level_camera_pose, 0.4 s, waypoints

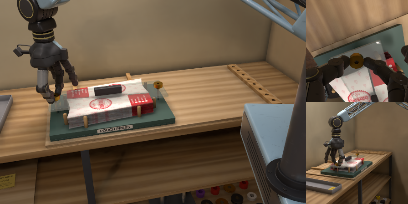R -321 478 919, 0 100 0, 18 0 98, 25, tips 0 -26 175, 30 95 176, 0 22 177, -30 96 176. Camera 582, -1 49 87, 100 1 0
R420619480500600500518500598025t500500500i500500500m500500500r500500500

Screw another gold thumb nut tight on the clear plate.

R420620480500600500574500567027t500499500m500501500
